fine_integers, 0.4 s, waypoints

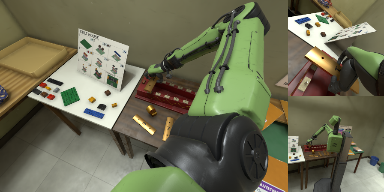R 448 -496 115, 4 -10 -99, 95 31 0, 23, tips 18 21 107, 19 73 109, 6 45 63, -10 43 56. Base. Head -46 53. Camera 103 -55 695, 42 -43 -80, -72 -70 0
44770,-49626,11514,17879,24765,-885,2321,1805,2098,10741,1865,7332,10851,602,4508,6306,-1008,4308,5567,0,0,0,-8009,9205

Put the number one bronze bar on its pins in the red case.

44917,-49702,10347,17873,24749,-875,823,1995,4295,9834,2036,5263,9771,603,4511,6299,-1004,4230,5649,11,0,-4,-8009,9206
